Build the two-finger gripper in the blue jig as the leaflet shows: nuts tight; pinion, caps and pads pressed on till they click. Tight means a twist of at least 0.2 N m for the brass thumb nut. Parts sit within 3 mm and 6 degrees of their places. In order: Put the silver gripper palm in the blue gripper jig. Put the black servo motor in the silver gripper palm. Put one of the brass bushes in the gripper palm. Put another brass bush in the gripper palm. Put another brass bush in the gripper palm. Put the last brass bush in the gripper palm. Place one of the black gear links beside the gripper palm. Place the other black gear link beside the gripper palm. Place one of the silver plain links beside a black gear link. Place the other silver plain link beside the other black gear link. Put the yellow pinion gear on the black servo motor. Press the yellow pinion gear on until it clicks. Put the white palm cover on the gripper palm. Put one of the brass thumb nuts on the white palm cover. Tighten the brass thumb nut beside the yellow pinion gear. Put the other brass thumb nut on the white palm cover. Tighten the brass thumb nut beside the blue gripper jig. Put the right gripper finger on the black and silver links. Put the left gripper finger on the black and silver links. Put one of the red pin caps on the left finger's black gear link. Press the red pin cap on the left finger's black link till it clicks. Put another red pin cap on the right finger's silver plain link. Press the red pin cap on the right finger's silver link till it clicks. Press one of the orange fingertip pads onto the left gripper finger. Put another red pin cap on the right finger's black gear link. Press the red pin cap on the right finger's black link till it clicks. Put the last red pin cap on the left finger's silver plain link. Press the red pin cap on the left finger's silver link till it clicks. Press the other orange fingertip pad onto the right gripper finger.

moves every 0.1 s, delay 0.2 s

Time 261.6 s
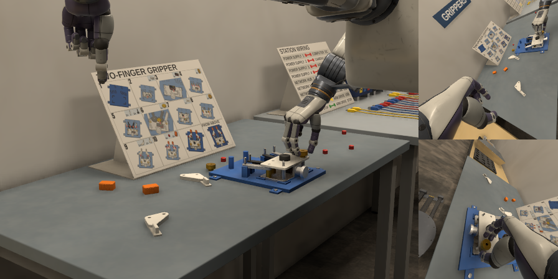C514 R558596592500600500412500453030t515524625i524569625m506569625r490540566l479539559e625492644 L456530474500600500519500402017t515475624i515430626m507456574r490460566l478461559e519493399

R500500501500489500500e493495499
R500500500500490500500e494498499
R499500501500490500500
R499500500500489500500e502505501
R500500499500489500500
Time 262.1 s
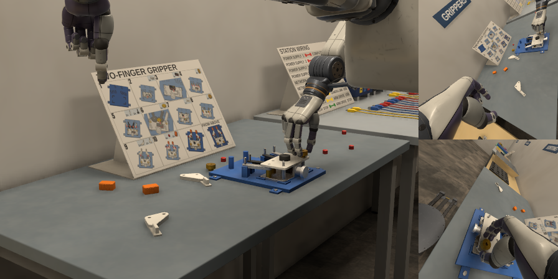C514 R558595592500600500424500434030t515524625i524569625m506569625r490540566l479539559e621488643 L455530474500600500519500402017t515475624i515430626m507456574r490460566l478461559e519493399

R500500499500489500500
R501500499499489500500
R500500500499489500500
R500500500500490500500
R500500500500485500500
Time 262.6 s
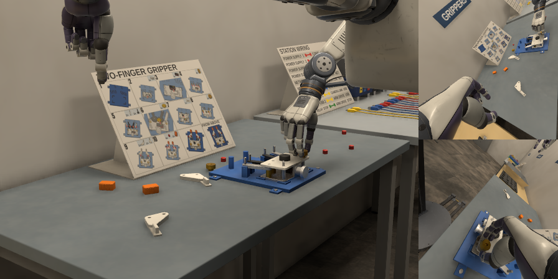C514 R558595592500600500438500422030t515524625i524569625m506569625r490540566l479539559e624494644 L455530474500600501519500402017t515475624i515430626m507456574r490460566l478461559e519492399

R500500500500468500500
R500501500500451500500e479522498
R499500500500442500500e460515495
R499500500500441500500
R499500499500440500500e447502489
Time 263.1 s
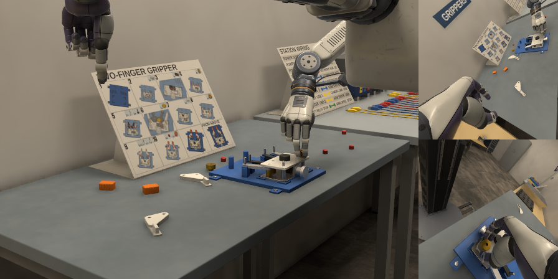C514 R558596592500600500475500403030t515524625i524569625m506569625r490540566l479539559e623503643 L456530474500600501519500402017t515475624i515430626m507456574r490460566l478461559e519493399

R500500499500440499500
R500499500501440499500e447497483
R500500501501440500500e451496481
R500501501501441500500
R499501501501441500500e459493479
